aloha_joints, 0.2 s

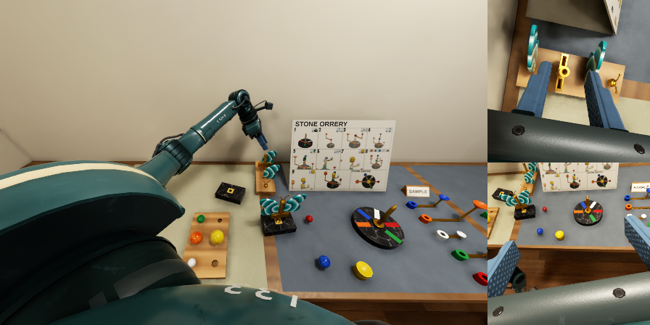R joints 75 114 -36 107 -30 80 -40, 299 -389 503, 57 65 -51, 77 -63 6, 110. L joints 57 44 -30 66 -105 89 -46, 602 355 177, 30 -40 -87, -80 -60 1, 36. Torso joints 456. Base. Head 39 39. Camera 96 54 546, 60 49 -63, 63 -77 0
[0.994, 0.769, -0.527, 1.152, -1.829, 1.557, -0.807, 0.33, 1.314, 1.991, -0.626, 1.869, -0.523, 1.388, -0.699, 1.00, 0.456, 0.000, 0.000, 0.000, 0.686, 0.678]

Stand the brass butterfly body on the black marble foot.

[0.980, 0.766, -0.529, 1.152, -1.834, 1.537, -0.810, 0.33, 1.314, 1.991, -0.627, 1.869, -0.523, 1.388, -0.699, 1.00, 0.456, 0.000, 0.000, 0.000, 0.685, 0.677]
